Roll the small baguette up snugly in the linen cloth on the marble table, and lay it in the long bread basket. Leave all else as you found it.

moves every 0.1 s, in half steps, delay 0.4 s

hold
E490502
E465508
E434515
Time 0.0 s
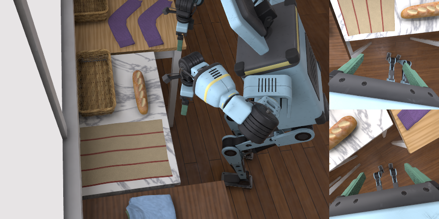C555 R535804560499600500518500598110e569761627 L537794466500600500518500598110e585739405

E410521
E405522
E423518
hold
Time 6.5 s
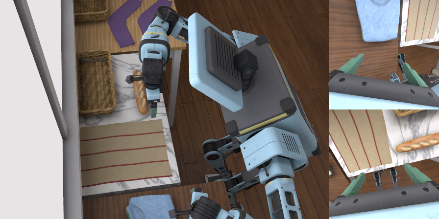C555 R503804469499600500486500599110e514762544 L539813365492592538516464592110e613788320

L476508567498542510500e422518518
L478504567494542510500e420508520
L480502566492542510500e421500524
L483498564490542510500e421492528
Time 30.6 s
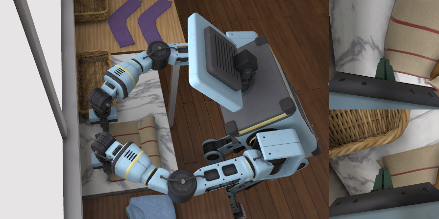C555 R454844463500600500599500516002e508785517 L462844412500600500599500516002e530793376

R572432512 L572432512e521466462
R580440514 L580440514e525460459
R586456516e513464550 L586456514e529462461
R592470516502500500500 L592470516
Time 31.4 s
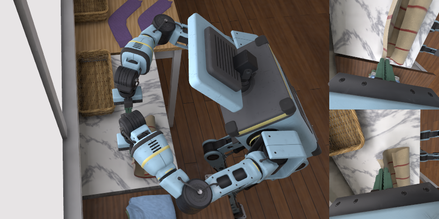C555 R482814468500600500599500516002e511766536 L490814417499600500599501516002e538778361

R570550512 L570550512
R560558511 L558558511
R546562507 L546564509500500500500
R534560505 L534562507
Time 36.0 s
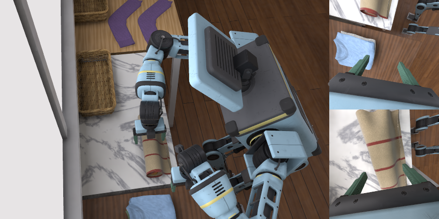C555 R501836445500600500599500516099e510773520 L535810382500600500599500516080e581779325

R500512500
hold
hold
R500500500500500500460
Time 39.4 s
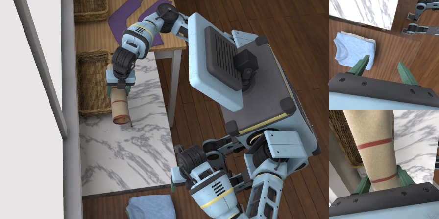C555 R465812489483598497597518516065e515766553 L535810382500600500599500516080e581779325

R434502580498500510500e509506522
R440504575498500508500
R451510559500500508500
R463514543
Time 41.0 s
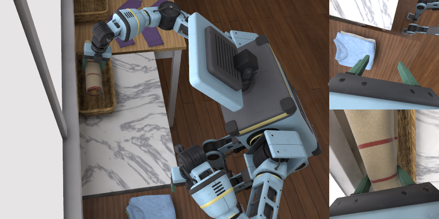C555 R436816524469595495594531516065e518773566 L535810382500600500599500516080e581779325

hold
R498508500
R492518500498500502500
R486532498
R480542496498500504500
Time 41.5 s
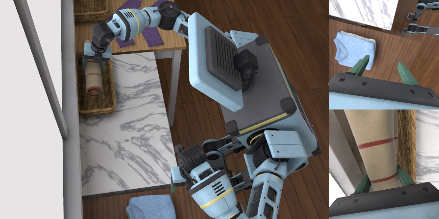C555 R436816524469595495594531516065e518773566 L535810382500600500599500516080e581779325

R476548495
R476550497500500502500
R484546498
R496538498500500498500
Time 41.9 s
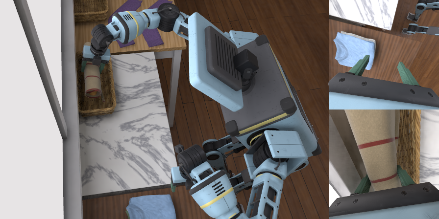C555 R434821524468595494593532516065e518775566 L536810382500600500599500516080e581779325

R510528502502500492500
R520522504502500488500
R526518503504500484500
R530518505504500480500
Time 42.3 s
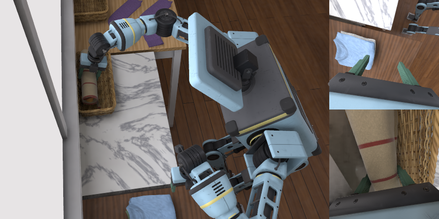C555 R430831523467594494593534516065e515781563 L535810382500600500599500516080e581779325

R530522505503500478500
R526522505503500478500
R522522501504500480500
R516518502504500482500
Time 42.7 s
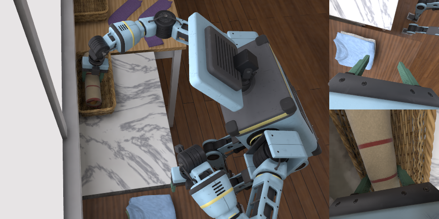C555 R434836524477597496596524516065e515782562 L535810382500600500599500516080e581779325

R508514502502500488500
R504510500502500494500
hold
R500502500
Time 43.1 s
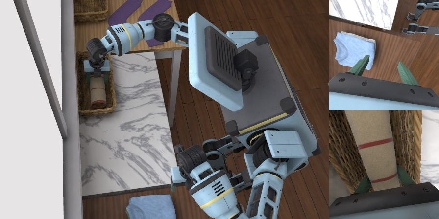C555 R439841525492600499598508516065e513784559 L535810382500600500599500516080e581779325

hold
hold
R500502500500500500516
hold
hold
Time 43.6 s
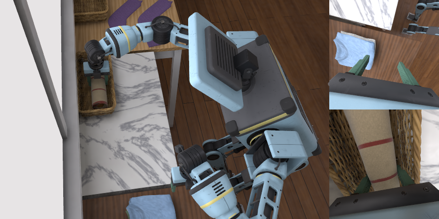C555 R440843525496600500599504517065e512785556 L536810382500600500599500516080e581779325

hold
R500498500
R500490500
R500480500
R500462500
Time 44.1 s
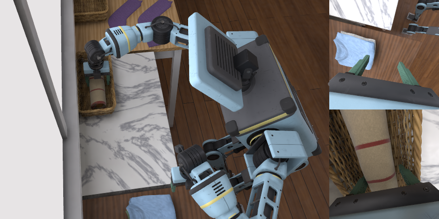C555 R440843525496600500599504517081e512785556 L535810382500600500599500516080e581779325

R500444500
R504428500
R514424502
R528426505e517456524
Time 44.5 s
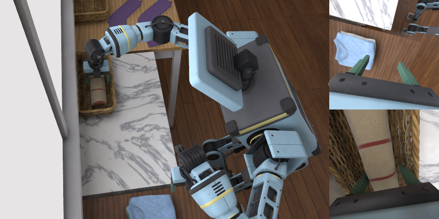C555 R440842525496600500599504517081e512784556 L535810382500600500599500516080e581779325

R544434509
R564444513500500498500
R576452514
R584460516
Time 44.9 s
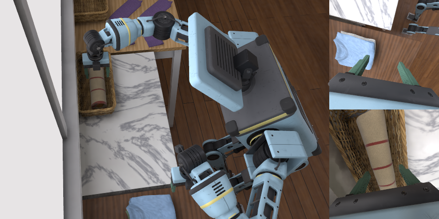C555 R441829525496600500599504516081e513778556 L535810382500600500599500516080e581779325

R586462516
R578466514
R564472511
R544482507
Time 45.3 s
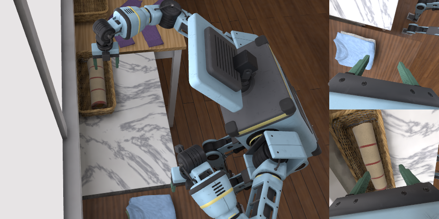C555 R454815527496600499599504517081e520771568 L535810382500600500599500516080e581779325

R526490505
R512496504
hold
hold
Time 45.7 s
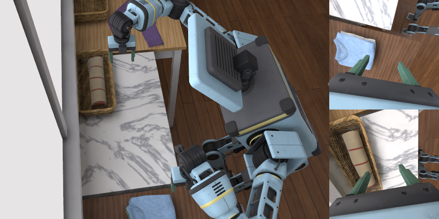C555 R469808530496600499599504517081e529769580 L536810382500600500599500516080e581779325

hold
hold
hold
hold
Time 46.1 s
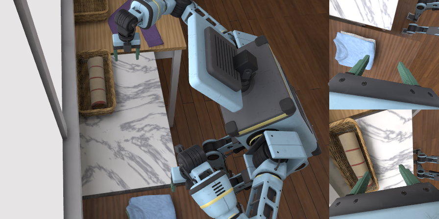C555 R475806531497600499599503517081e531769582 L535810382500600500599500516080e581779325

hold
hold
hold
hold
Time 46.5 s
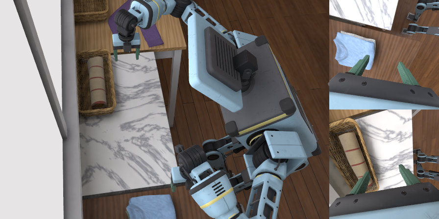C555 R475806531497600499599503517081e531769582 L535810382500600500599500516080e581779325

hold
hold
hold
hold
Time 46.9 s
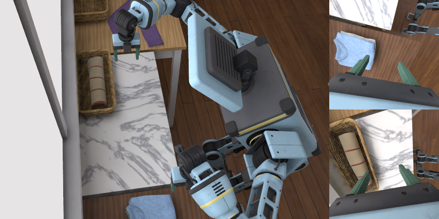C555 R475806531497600499599503517081e531769582 L535810382500600500599500516080e581779325

done
